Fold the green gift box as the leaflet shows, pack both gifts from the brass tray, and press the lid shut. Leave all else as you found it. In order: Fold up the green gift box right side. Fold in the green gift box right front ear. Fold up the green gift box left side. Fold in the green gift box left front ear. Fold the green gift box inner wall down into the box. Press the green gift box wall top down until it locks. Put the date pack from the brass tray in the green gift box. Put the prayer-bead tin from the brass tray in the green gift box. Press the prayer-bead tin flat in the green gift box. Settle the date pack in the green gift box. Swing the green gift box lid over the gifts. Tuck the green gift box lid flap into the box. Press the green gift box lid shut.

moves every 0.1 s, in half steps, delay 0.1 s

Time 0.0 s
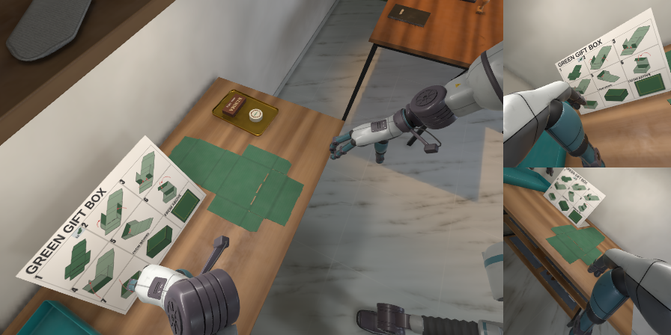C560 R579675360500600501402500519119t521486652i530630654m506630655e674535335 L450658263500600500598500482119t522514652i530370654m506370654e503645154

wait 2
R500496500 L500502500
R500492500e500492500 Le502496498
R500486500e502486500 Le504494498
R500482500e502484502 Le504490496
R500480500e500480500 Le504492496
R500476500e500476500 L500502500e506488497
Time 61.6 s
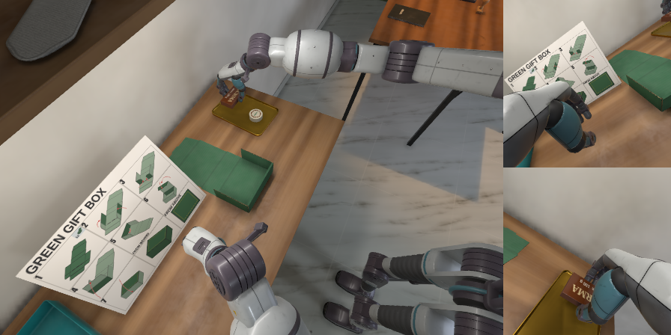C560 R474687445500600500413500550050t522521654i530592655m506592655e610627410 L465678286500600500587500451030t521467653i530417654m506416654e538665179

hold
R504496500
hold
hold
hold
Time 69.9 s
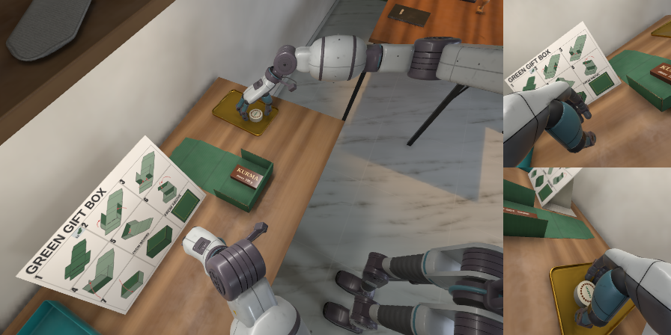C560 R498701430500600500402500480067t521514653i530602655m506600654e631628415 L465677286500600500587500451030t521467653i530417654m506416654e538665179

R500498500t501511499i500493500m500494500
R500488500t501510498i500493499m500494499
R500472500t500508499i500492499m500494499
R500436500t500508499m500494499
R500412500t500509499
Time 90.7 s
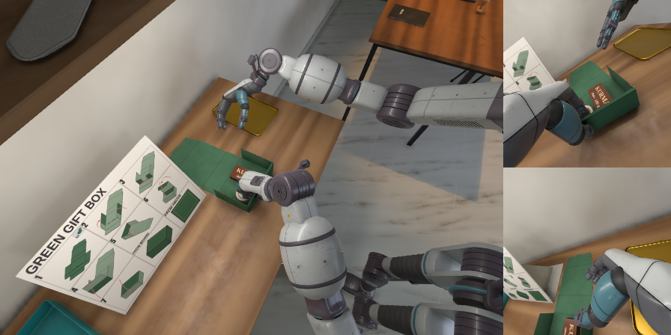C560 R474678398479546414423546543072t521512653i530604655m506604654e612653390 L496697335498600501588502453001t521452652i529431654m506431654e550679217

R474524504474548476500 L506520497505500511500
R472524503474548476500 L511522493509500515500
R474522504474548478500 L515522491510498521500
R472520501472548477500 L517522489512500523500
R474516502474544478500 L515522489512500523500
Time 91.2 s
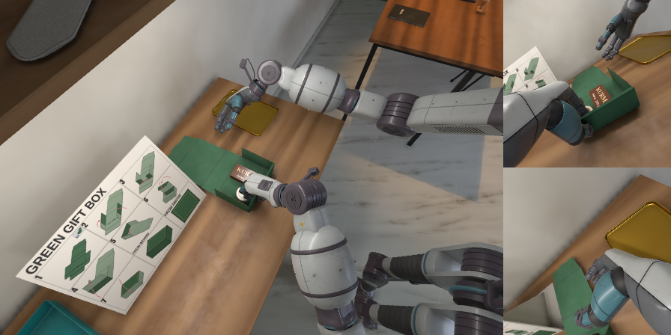C560 R467683400452532419456571555072t521512653i530604655m506604654e612657385 L497697335484598508587518454000t521451652i529430654m506430654e555680211

R480510502483530486500 L511522493509500515500
hold
hold
hold
hold
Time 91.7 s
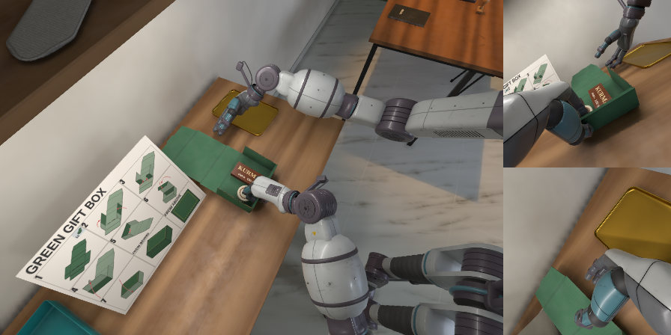C560 R464685400440529425471580553072t521512653i530604655m506604654e611659381 L499697334475596514584529455000t521451652i529430654m506430654e560682205

hold
hold
R496498502
hold
R496498502
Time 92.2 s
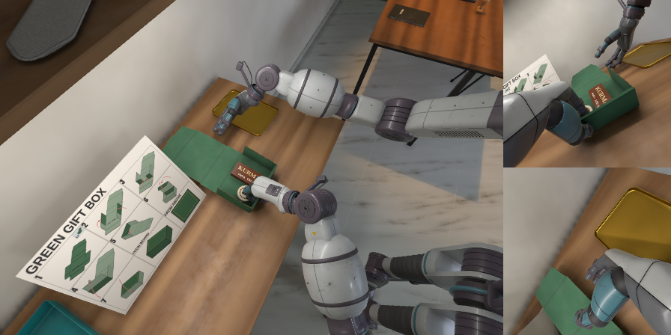C560 R463685400441529425471579553072t521512653i530604655m506604654e610659382 L499697334475596514584529455000t521451652i529430654m506430654e560682205

R498498502500500498500
hold
R498500502
R496504498 L502520498500500502500
R491508491 L504522496503500508500e510500483
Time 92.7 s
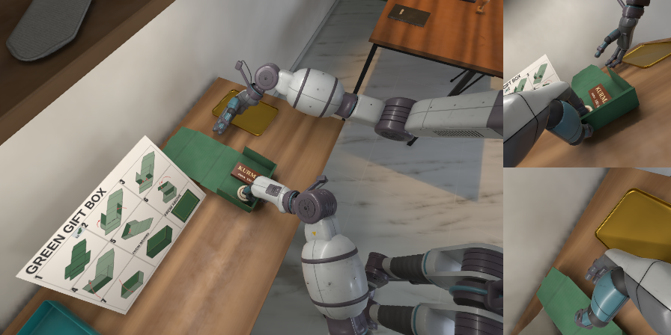C560 R463684400441529425472580554072t521512653i530604655m506604654e610659382 L499697334475596514584529455000t521451652i529430654m506430654e560682205

R482508476 L507522495503500508500
R470506455
R463502438
R460502432
R466504449502500500500t500504500i500497500m500497500 L496516502495500491500
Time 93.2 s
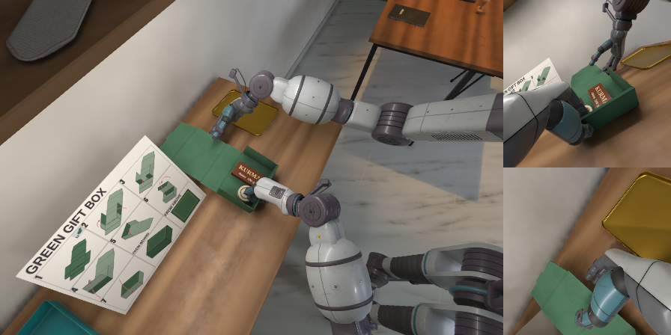C560 R458685390441529425472580553072t521512653i530604655m506604654e607660378 L499698334470594517583534455000t521451652i529430654m506430654e561682202

R478510478504500500500t500508500i500493500m500493500 L492512503490500481500
R490518501506502501500t500511500i500490500m500490500 L485508507484500472500
R493522511506502501500t500511500i500489500m500489500 L483506509483500470500
R493520511506502501500t500510500i500489500m500489500e502498504 L483506509483500470500
R493516509506502501500t500507500i500499500m500495500 L483506509483500468500
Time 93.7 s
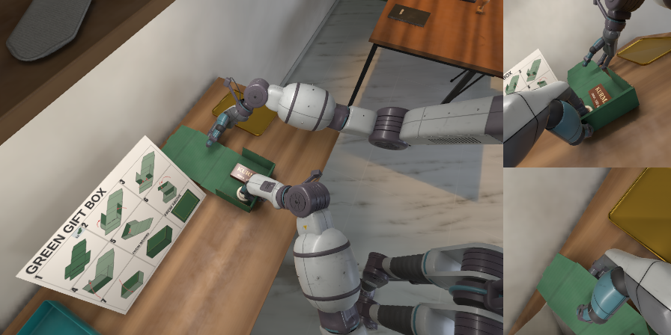C560 R453689387440532426472577557048t521524653i530592655m506592654e604661375 L497697335486599508587516453000t521451652i529430654m506430654e556681209

R495514508506502501500t500502500m500496500 L487504507486500475500t501488496i500509497m500505498
R498510504t500498500i500498500m500499500 L494502503t500499500i500500501m500500501
Rt500502499i500492499m500499500 L498500500496500496500t500500499i500499500m500499500
Rt501509498i500489498m500497499 Lt500500499i500499500m500499500
Rt501515497i500488498m500495499 Li500499499m500499499
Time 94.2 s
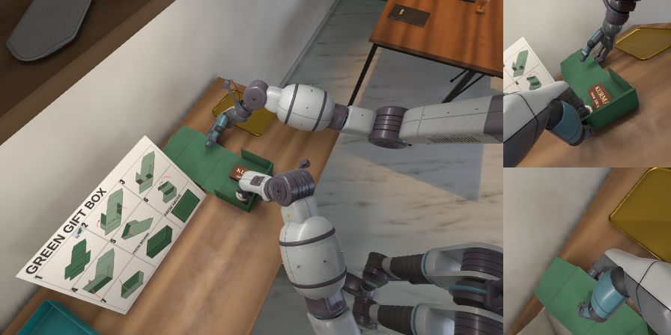C560 R452691388439534428472575559040t521527653i530589655m506587654e604661375 L496697335500600501588501452004t521453653i529429655m506429655e550679217

Rt501511498i500492499m500497499 Lt500499500i500499500m500498500
Rt499494502i500504502m500502501 Lt500502500i500496500m500496500
Ri500508502m500503501 Lt500503500
Rt499491502i500509501
R502504498 L502504500
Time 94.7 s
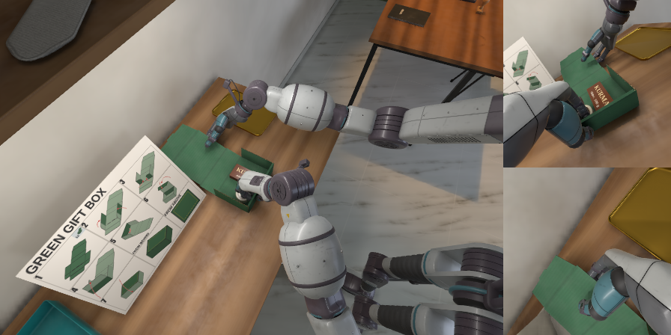C560 R453691388439534428472575559034t521531653i530586655m506586654e604661375 L496696335500600500588500452011t521456652i529425654m505425654e550679218

R502508498 Lt501502500i500499500
L502504500t501502501i501499500
Ri500499500 Lt500502501m500499500
R502502500i500498500
Ri500497500 Lt500501500
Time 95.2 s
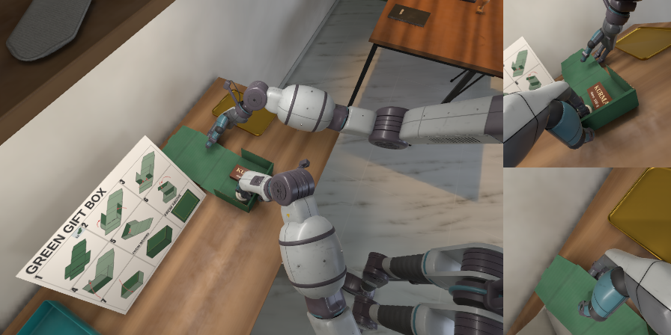C560 R453691388439534428472575559038t521530653i530590655m506586654e604661375 L496697335500600500588500452014t521459653i530424654m505424654e550679218

hold
Ri500497499 L500482500t500503500i500496500m500497500
L500440500t500507500i500492500m500494500e478490516
Ri500498499 L508414505500500502500t500509500i500490500m500491500e476488526
L527424512502500504500t500511500i500490500m500490500e488494527
Ri500499500 L554456525505500509500t500511500i500490500m500489500e508504519
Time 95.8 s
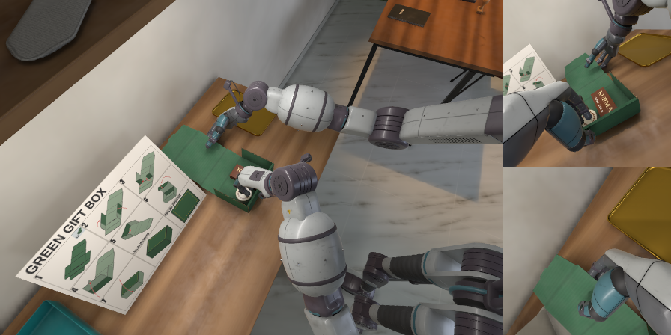C560 R453691388439534428472575559036t521530653i530586654m506586654e604661375 L496687336499600501588501453028t521466653i530417654m505418654e547677220

L577484535507502515500i500493500e500500502
L591502542508502519500e506502499
L593510543510502519500e526510502
L583526540512502519500e544520498
L554546529514502523500e542518476
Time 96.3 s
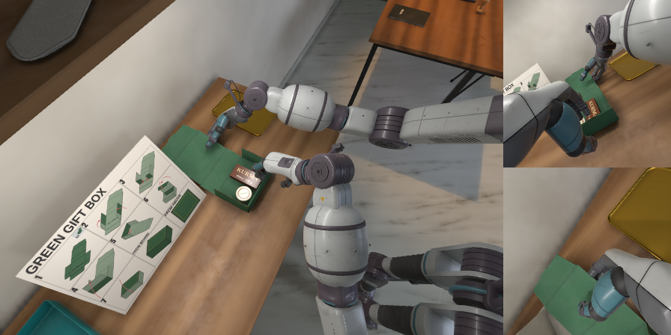C560 R453692388439534428472575559036t521530653i530586654m506586654e604661375 L514682344486599507587515452049t521476653i530407654m505407654e550678222

R500498500 L525566516514500523500e544516462
Ri500500501 L503568506511500517500e544516462
R505486494504498502500 L496550504507502511500
R515458491511494509500 L496526502
R523434486519488514500 L498510500502500502500
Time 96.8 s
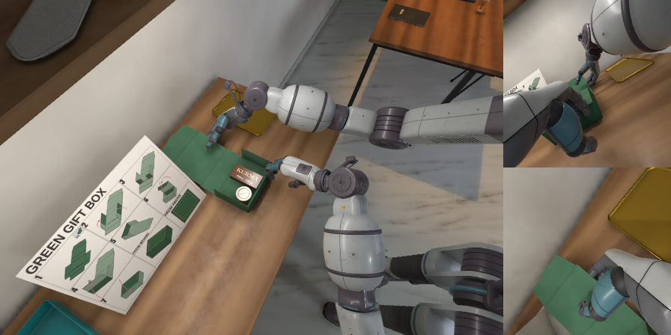C560 R453691387440534428471575560036t521530653i530587655m506586654e605661375 L520694349471594516582533454049t521477653i530407654m505407654e560682217

R530426483522484518500
R538432477524480522500i500499499 Lm501499501
R547442474526474528500
R555452471527470535500m500499500
R561462469529470539500i500501500e585510516
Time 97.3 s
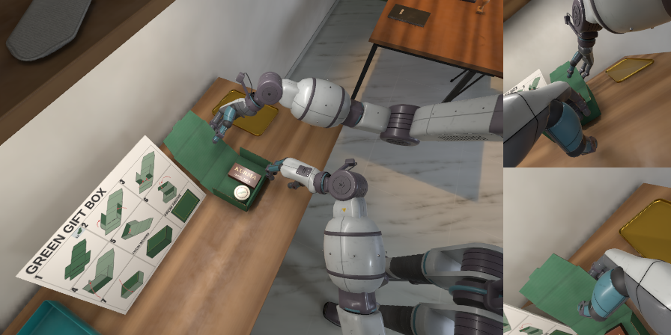C560 R462674382444539427451555567036t521530653i530585654m506587655e617663379 L520696349470594517582535454049t521477653i530407654m506407655e560682216

R565474470528470541500t500504500i500497500m500499500
R565484472526470543500t500505500i500496500
R560498475522468542500t500505500i500496500 Lm499499500
R554510485520468542500t500505500i500496500
R545516492518470544500t500504500i500495500
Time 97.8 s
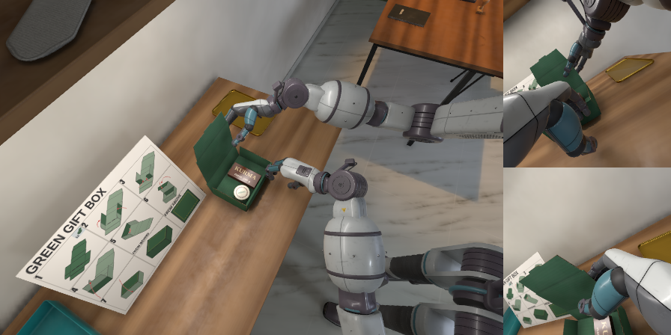C560 R477668374451540423421517559030t521534653i530582654m506587655e637665382 L520696349470594517582535454050t521477653i530407654m506407655e560682216

R541520494518474546500t500504500i500501500
R537520489520478550500t500504500i500502500
R535520487521484552500t500501500i500498500m500499500 Lm501500500
R527518488518490546500t500504498i500493499m500497499
R509508495510496527500t501511496i500488497m500495498
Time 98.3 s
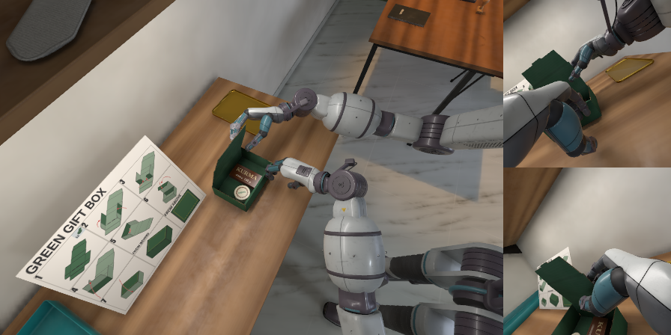C560 R488672372452536420412473540024t522540653i530582655m506586655e644672372 L520696349470594517582535454050t521477653i530407654m506407655e560682216

R494500501t502517494i500486496m500493498
Rt501514495
Rt501509497i500493498m500496499
Rt500507498i499493497 Lm499499500
Ri499492497m500498499
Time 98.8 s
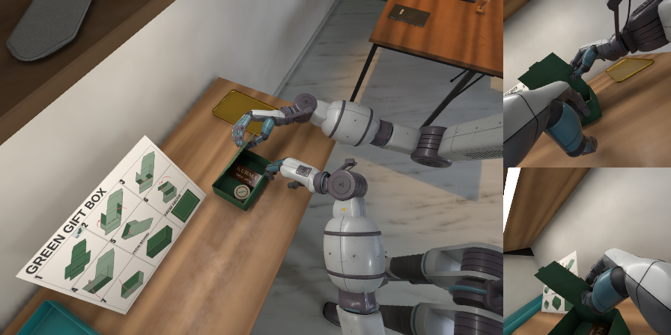C560 R488673371450533420416461537002t523552649i530571653m506579653e642675366 L520696349470594517582535454049t521477653i530407654m506407655e560682216

R500502502t500507498i499491497m500498500
hold
Rt500508497
Ri500490497m500498500 L498498502
Rt500509497
hold
Ri500489497m500499500 L498500502
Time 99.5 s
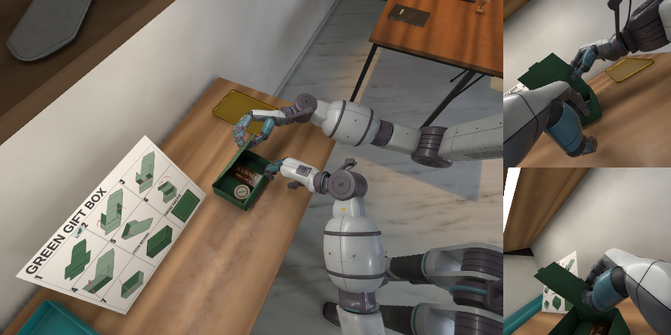C560 R488673371450533420416461537000t523553650i529571653m506575652e643675366 L519695350470594517582534454050t521477653i530407654m505407654e560682216

Rt500510497 Lm501500500
Rm500499500
Rt500511496i500489496m500498500
Rt501512496i500488496 L500498498
L499464490498502496500
Ri499487495 L498420478495504491500e475492508
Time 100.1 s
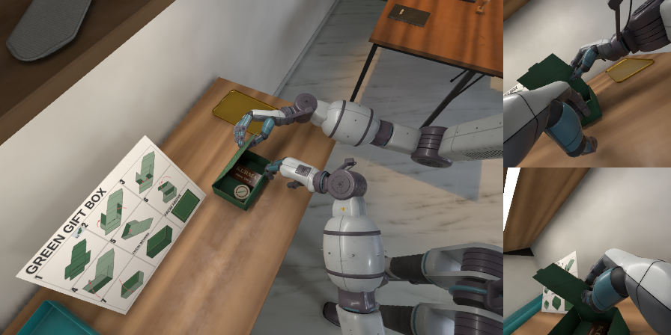C560 R488673371450533420416461537000t523553650i530570654m506573652e643675366 L519695350470594517582534454050t521477653i530407654m506407654e560682216

L495386469493506489500m499500500e462486517
Rt500513495m500498499 L493382467493506487500e457484526
L486384475493504487500e454482542
L475386484491502487500e448478560
L462386495491500489500e443470577
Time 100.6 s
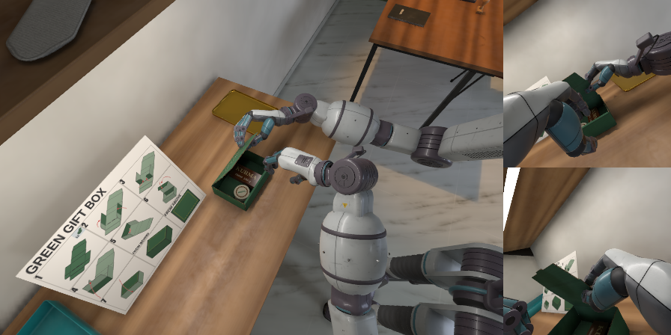C560 R488673371450533420416461537000t523553651i530570654m506573652e643675366 L518671343479597514583526450050t521477653i530407654m505407654e552679220

L454388500491500489500e438462585
L443402509491500489500e425450576
L430418520493500491500e391426550
L413444532495500493500e366406520
L398466541497500494500e375406505
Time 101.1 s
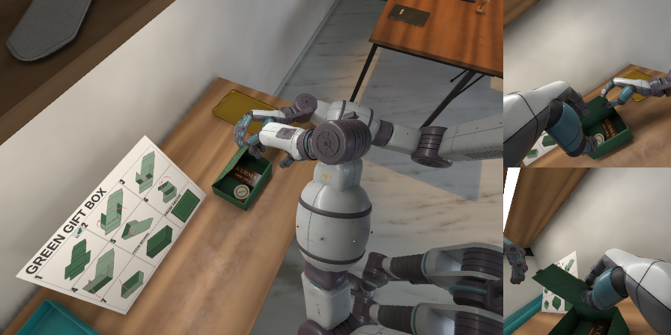C560 R488673371450533420416461537000t522553651i530570654m506573652e642675366 L506645344487599508584515448050t521477653i530407654m505407654e533668237

L389480546e415428512
L393484549500500496500e450448524
L414512544
L437546534
L481566508
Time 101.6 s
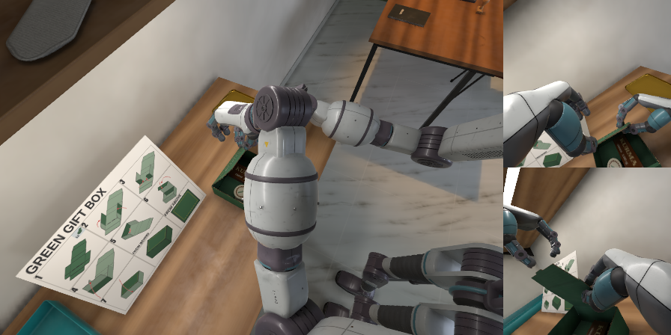C560 R488673371450533420416461537000t523553651i530570654m506573652e643675366 L481640354491599505585510448050t521477653i530407654m505407654e513651241

L522558484
L543554474504500504500
L538564477505500509500e550552454
L521564486511500517500t500502500
L509556495518500528500
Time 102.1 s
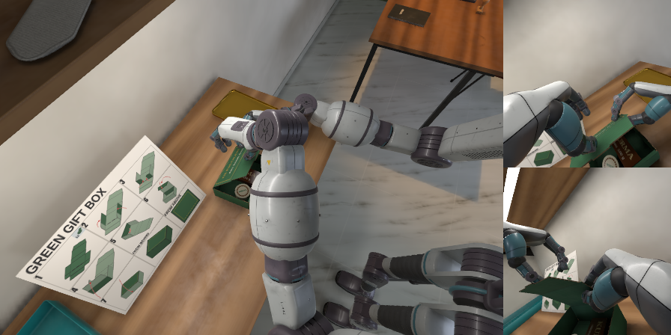C560 R488673371450533420416461537000t521552651i530568653m506575653e643675366 L484655352489599507584513448048t521475653i530407654m505407654e520659234

Rt505515494i500492497m501494498 L498542502521500534500
Rt505514495i500495498 L494534503521500534500t501503501
R510502501500504500500t503506498i500499500m500496499 Lt501504501
R520508502500506498500t501501500i500502501m499499500 L502510500502500502500t501505501
R520510502505492488500t501500500m499499500 L508510497495500491500
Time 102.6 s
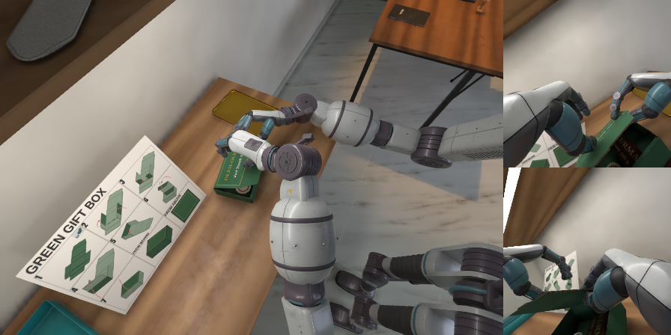C560 R488673371450533420416461537000t518550651i530563652m506578654e643676365 L483663353467592520579538452047t521474653i530407654m505407654e529667222

R506504501512472475500i500503500m500500499 L512518495493500489500t500505500
R495500506517458465500t502501499m500501499 L513524493493500491500
R493502505520454462500t502501499i500504500m500502499 L511526493495500491500
R493506509521450466500t504496499i500508501m500505500 L511528491495500493500t499505500
R491508513523448470500t507490500i500513502m499508500 L513530491496500496500t498507501e505504488
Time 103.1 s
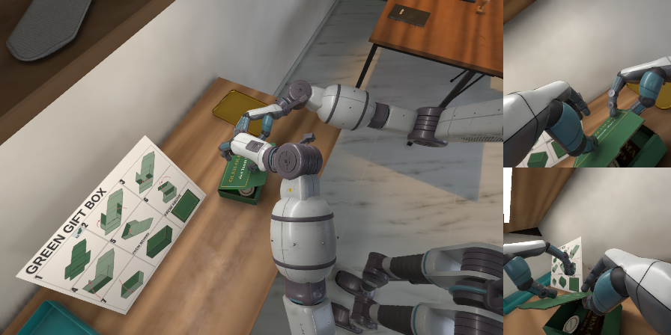C560 R492675371475549416404475514012t515543652i530567652m506582654e638665382 L486666351474595516581531450048t523475653i530407654m505407654e529667223

R486508519523446472500t510487500i500516502m499510499 L513530491
R482508520524446474500t510486499i500515501m499513499 L511528491500502498500t498509501
R486504517518460482500t509491499m499510499 L509522493t498509501
Rt507496499i500505500 L504510496498500498500
Rt500501501m500498501
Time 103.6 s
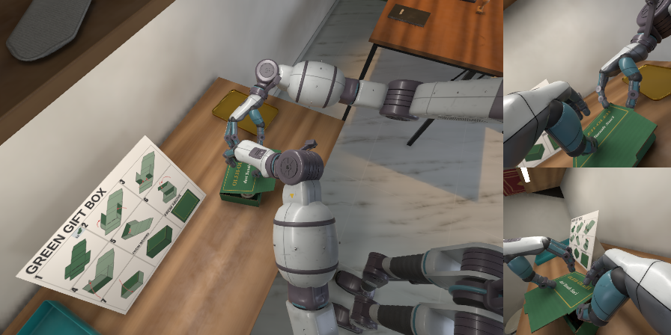C560 R491678375520563425404496471051t524522652i530588654m506599654e612649394 L489673349476596515582528449053t521480654i530407654m505407654e531669220

Rt496504501i500501500m500494501 L504496502500500500500t499501500
Rm500493501 Lt500499500
Rm500495500 Lt500498500
Rt499502500m500496500 Lt500497499
Rm500497500 Lt501497499
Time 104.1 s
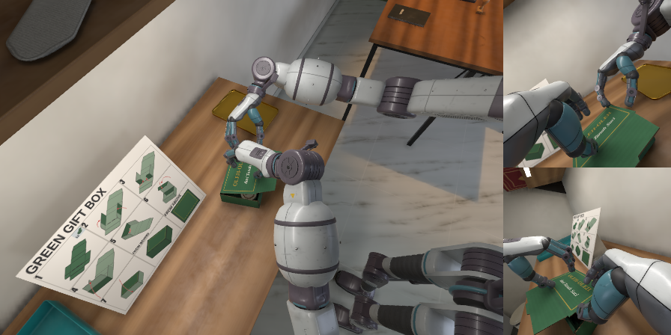C560 R491678376522564427405498469047t522525653i530590654m505594654e610648394 L489673349477596514582528449055t520482654i530407654m505407654e531669220

R498498500m500497500 L500502498t501497499
hold
Lt501499500
R500500500 Lt500499500
hold
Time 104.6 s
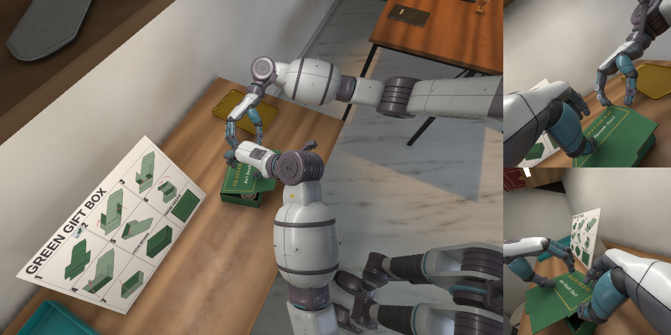C560 R491678376523564427405498469044t522526653i530590654m505590654e610648394 L489673349477596515582528449050t521478653i530407654m505407654e531669220

Lt500499501
R490500499497502494500t500501500i500498500m500498500
R464502497486512475500i500499500m500499500
R438508492478520458500t500499500i500501500
R424522493472524449500t499500500i500501500 Lt500501500
R432536494474522451500t500505500i500496500m500498500
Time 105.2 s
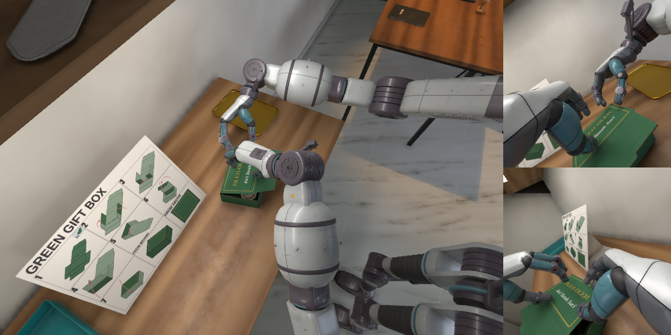C560 R485678375526554420404510476042t522526653i530589654m505589654e602646392 L489673349476596514582528449049t521476654i530407654m505407654e531669220

R456546494480520460500t500511498i500492499m500496499
R478542494487516471500t500499500i500501500m500499500 L512492505502494502500t501503500i500498500m500498500
R494526495493510485500t500497500i500503500m500501500 L541470516503476508500t501507499i500494500m500494500
L570454530505460514500t501511499i500492500m500492500
R502500502502500500500t500499501 L586452544507454517500t500510499e560520616
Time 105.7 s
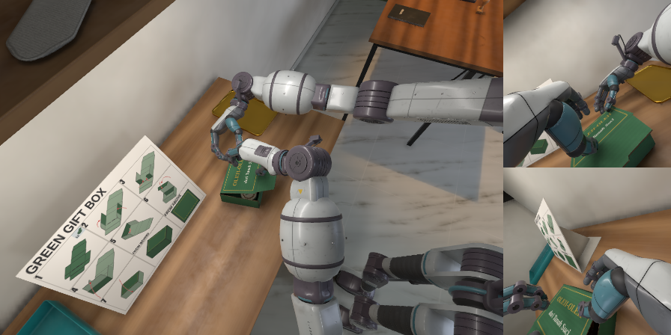C560 R475686372526531408408537486039t522528653i530588654m505588654e588643386 L493669351472595514585531458058t522481653i530403654m505403655e534670223

L584470544505460516500t500504500e555514605
L571490533505474516500e544510568
L553504519503486514500t500498501e531508531
L528506507
R500498498
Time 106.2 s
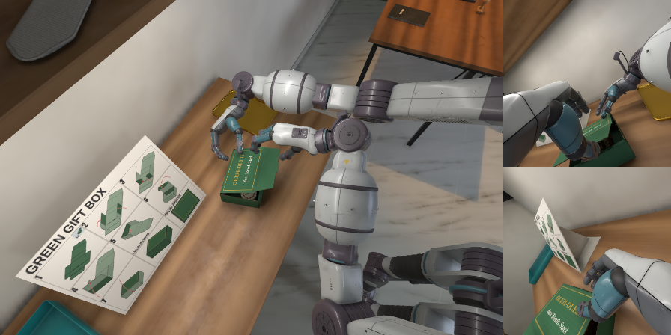C560 R475686373526531409408537486040t522528653i530588654m505588654e588643386 L509664359457590510588544481067t522486653i530399654m505398655e546674243

hold
hold
hold
Rt499499499
L502498500
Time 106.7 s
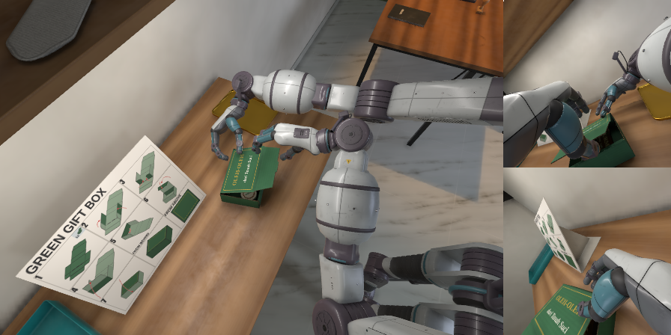C560 R475686373526532409408537486040t522528653i530588654m505588654e588643386 L510665359457590509588544481067t522485654i530399654m505398655e546674243

hold
R502500502t498499500
hold
hold
hold
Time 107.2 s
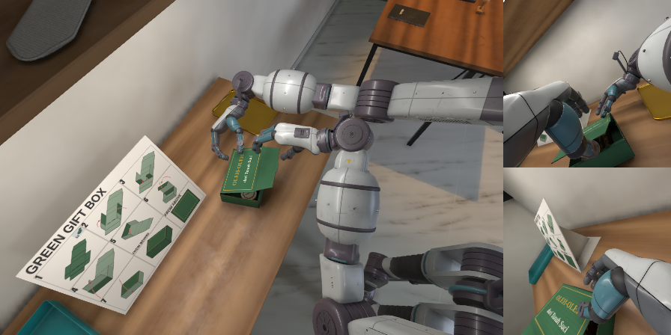C560 R475686373526532409408537486041t522527653i530588654m505588654e589643386 L510664359457590509588544481067t522485654i530399654m505398655e547674244

R500508498t498500501 L502508500501500506500
R502518498 L504516500503500512500
R504524498 L504540498504500520500
R504520498t499501500 L500554500506500525500
R502512500 L496566500506500527500e499508462
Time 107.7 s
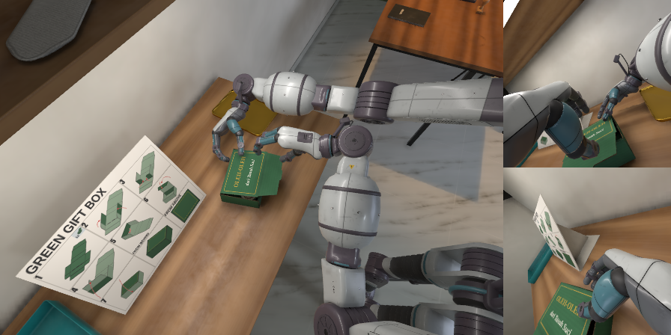C560 R476689373527531409408537486041t521527654i530588654m505588654e588643385 L510669359448585511583553482067t522485654i530399654m505398655e547675241

R500506500 L494560501506502525500e495504469
L498548502504502520500
L506536501503500514500
Rt500502499 L508526499503500510500
L506526499503500508500
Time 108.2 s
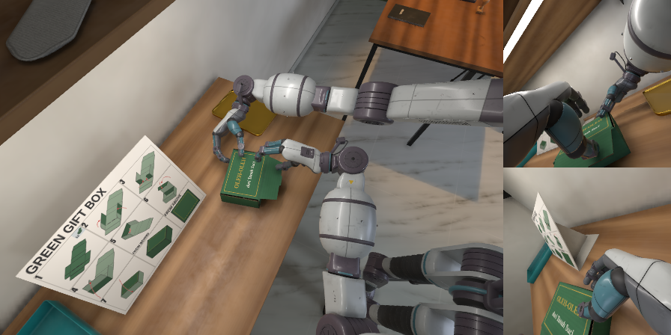C560 R476690373527532409408537486041t521527654i530588654m505588654e588644385 L509681359434574514572567485065t522484654i530399654m505398655e548677234

L502520498
L500510498500500502500
L500502500t499503499
hold
R500500500 Lt499504499
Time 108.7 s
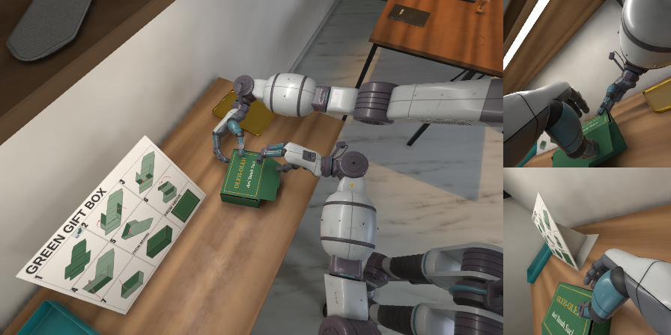C560 R476690373526532409408537486040t521528653i530588654m505588654e588644385 L510683359432572515570570485065t522484653i530399654m505398655e549677233

hold
L498504500t499503500
L498508500
L500512500500500502500t500502501
Rt500500501 L500514500
L500514502500500504500t500502501
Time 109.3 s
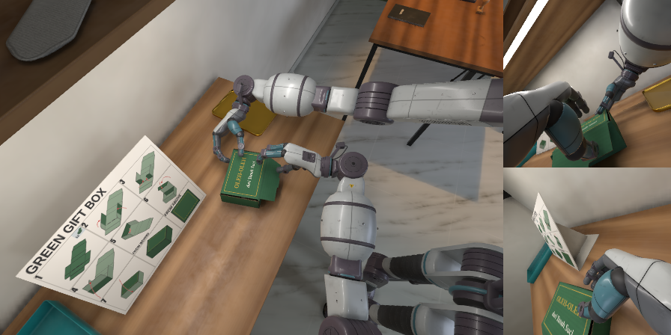C560 R476690373526532409408537486040t521528653i530588654m505588654e588644385 L510684359432572515570570485067t521486652i530399654m505398655e549677233

L498514502502500504500
L500514502
L498514500502500504500t500501500e494498497
L496514500
Rt499500499 L494514501500500504500
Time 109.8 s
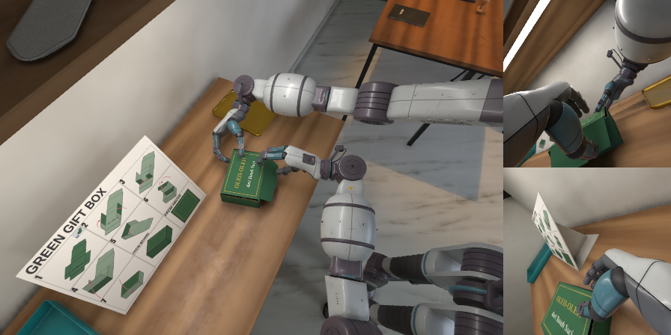C560 R476690373526532409408537486040t522528654i530588654m505588654e588644385 L510688359430570515568572486068t521486654i530399654m505398655e550678232

L496512502
Lt500499500
hold
hold
L500508500
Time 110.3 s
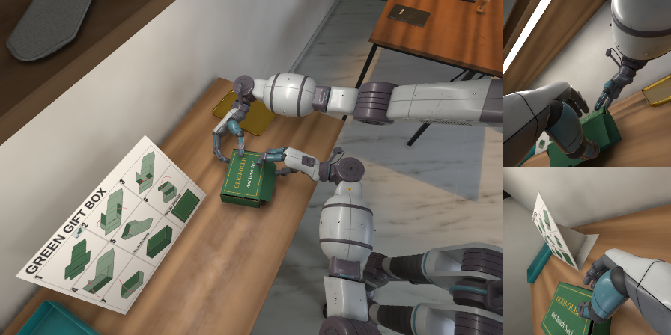C560 R476690373526532409408537486040t521528653i530588654m505588654e588644385 L509690359429569515567573486067t521486653i530399654m505398655e549677232

R502500500 L500514500
L500518500
L498516502
R502502500
hold
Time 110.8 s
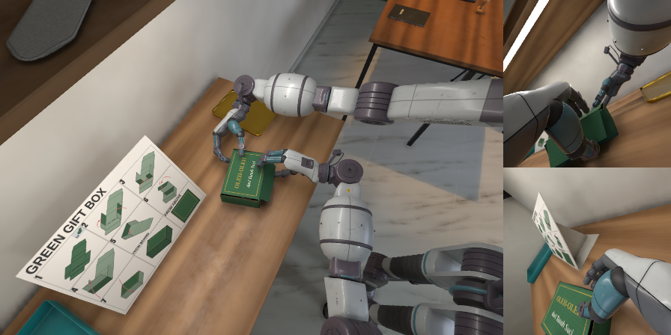C560 R476690373526532409408537486040t521528653i530588654m505588654e589644385 L509693359429569515567573485067t521486653i530399654m505398655e550678232

hold
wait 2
R494496503492510479500 L496496500t501499499
R487490509486518459500t499499500 L494490501
R485486513481524444500 L490480501500498496500
R485486511481526440500e489478511 L486472503499498492500
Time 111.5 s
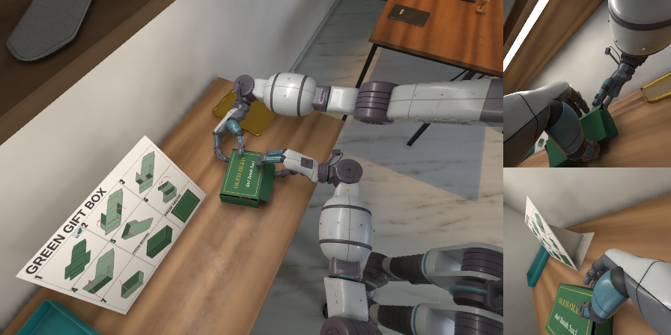C560 R476689373525526407411545489040t521528653i530588654m505589654e588643385 L509692359429569515567573485067t521486653i530399654m505398655e550678232

R485492511482528436500t501500500 L482464504497500488500
R485492511483528440500 L477460506495500484500t500498501e481490510
R489496505489518461500m501497500 L471460505496500478500e480488516
L465464507494498473500e482488520
L461470509494498473500e484488523
